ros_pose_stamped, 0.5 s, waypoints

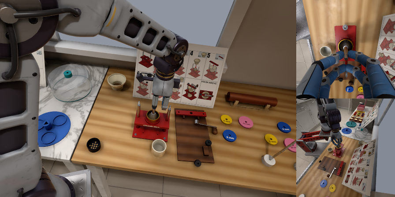R 530 -414 184, 0 0 -100, 94 -34 0, 6, tips 18 -10 146, 18 12 147, -18 6 145, -18 -4 146. Base. Camera 126 -239 708, 63 -20 -75, -23 -97 7
pose: {position: {x: 0.5298, y: -0.4135, z: 0.1845}, orientation: {x: -0.819, y: -0.574, z: -0.001, w: 0.001}}
gripper: {position: 0.0056}
thumb: {thumb_x: 0.0179, thumb_y: -0.0095, thumb_z: 0.1464}
index: {index_x: 0.0184, index_y: 0.0120, index_z: 0.1471}
middle: {middle_x: -0.0184, middle_y: 0.0058, middle_z: 0.1454}
ring: {ring_x: -0.0184, ring_y: -0.0043, ring_z: 0.1456}
base: {forward: 0.0000, left: 0.0000, turn_left: 0.000}

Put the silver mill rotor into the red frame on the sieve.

gripper: {position: 0.0152}
thumb: {thumb_x: 0.0179, thumb_y: -0.0158, thumb_z: 0.1468}
index: {index_x: 0.0184, index_y: 0.0181, index_z: 0.1475}
middle: {middle_x: -0.0184, middle_y: 0.0121, middle_z: 0.1459}
ring: {ring_x: -0.0184, ring_y: -0.0104, ring_z: 0.1461}
base: {forward: -0.0001, left: -0.0002, turn_left: 0.000}
